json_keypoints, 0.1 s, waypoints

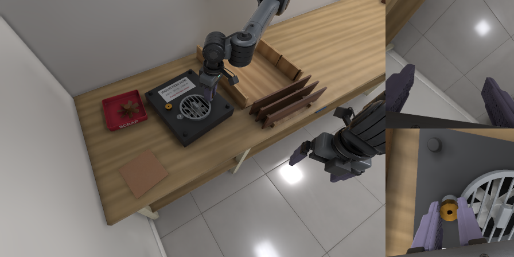R 294 -336 81, 0 0 -100, 99 -12 0, 24. L 483 35 162, 0 0 -100, 0 100 0, 94. Base. Camera 764 -181 628, -46 -23 -85, -43 90 -1
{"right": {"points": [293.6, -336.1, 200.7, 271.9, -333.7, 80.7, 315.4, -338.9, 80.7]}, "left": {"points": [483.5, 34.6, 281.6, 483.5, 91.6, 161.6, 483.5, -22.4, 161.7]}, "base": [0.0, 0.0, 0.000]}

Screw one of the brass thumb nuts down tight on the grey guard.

{"right": {"points": [292.7, -335.3, 200.1, 283.6, -331.5, 80.1, 302.0, -339.4, 80.1]}, "left": {"points": [483.2, 34.6, 282.0, 483.1, 91.6, 162.0, 483.1, -22.4, 162.0]}, "base": [0.1, 0.2, 0.000]}
